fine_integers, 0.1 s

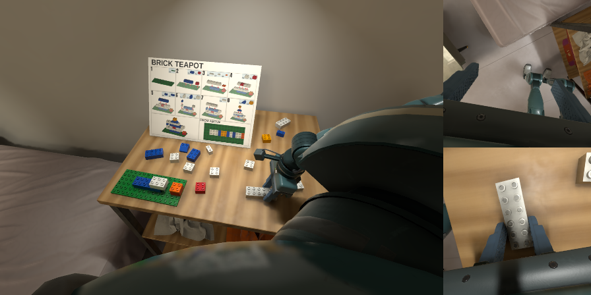R 244 -356 22, 18 19 -97, 72 -70 -1, 34. L 452 363 297, 0 0 -100, 0 -100 0, 110. Base. Head -39 46. Camera 92 -51 545, 54 -44 -72, -63 -78 0
24374,-35640,2200,-27729,-11671,-3627,3405,45211,36265,29711,31414,7,-5,11000,0,0,0,-6803,8050

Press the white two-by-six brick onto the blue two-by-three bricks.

24379,-35636,2225,-27726,-11677,-3632,0,45210,36265,29709,31414,7,-5,11000,4,1,0,-6778,8049
